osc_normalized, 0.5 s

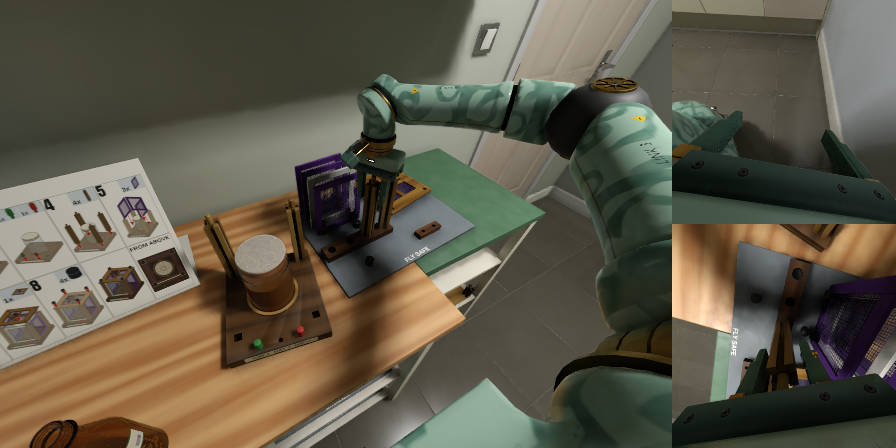R 539 -326 976, 0 0 -100, 85 53 0, 43. L -97 336 468, -71 -1 -71, 12 98 -13, 110. Base. Head -27 44. Camera 150 -37 1350, 64 -32 -70, -45 -89 0

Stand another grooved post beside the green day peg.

[-0.002, -0.004, 0.003, 0.007, -0.002, 0.001, 1.00, 0.000, 0.000, 0.000, 0.000, 0.000, 0.000, -1.00, 0.000, 0.000, 0.000, 0.000, 0.000]
